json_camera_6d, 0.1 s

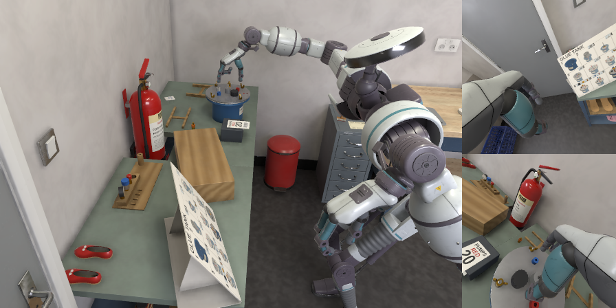R -6 -402 1955, -2 83 55, -98 9 -19, 65, tips 22 1 153, 21 118 154, 8 54 93. L 246 198 833, -3 83 56, 94 -16 29, 40, tips 21 -27 153, 30 -88 155, 6 -88 154. Base. Camera 1006, 3 -83 -56
{"right": {"position": [-0.006, -0.402, 1.955], "rotation": [0.208, 0.542, -0.814, -0.978, 0.094, -0.187], "gripper": 0.065, "thumb": [0.022, 0.001, 0.153], "index": [0.021, 0.118, 0.154], "middle": [0.008, 0.054, 0.093]}, "left": {"position": [0.246, 0.198, 0.833], "rotation": [-0.326, -0.536, 0.779, 0.945, -0.159, 0.286], "gripper": 0.040, "thumb": [0.021, -0.027, 0.153], "index": [0.030, -0.088, 0.155], "middle": [0.006, -0.088, 0.154]}, "base": [0.000, 0.000, 0.000]}

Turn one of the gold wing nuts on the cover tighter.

{"right": {"position": [-0.046, -0.430, 1.946], "rotation": [0.058, 0.554, -0.830, -0.998, 0.004, -0.067], "gripper": 0.052, "thumb": [0.022, 0.012, 0.153], "index": [0.021, 0.108, 0.154], "middle": [0.008, 0.054, 0.093]}, "left": {"position": [0.245, 0.198, 0.833], "rotation": [-0.326, -0.536, 0.779, 0.945, -0.160, 0.286], "gripper": 0.041, "thumb": [0.021, -0.027, 0.153], "index": [0.030, -0.088, 0.155], "middle": [0.006, -0.088, 0.154]}, "base": [0.000, 0.000, 0.000]}
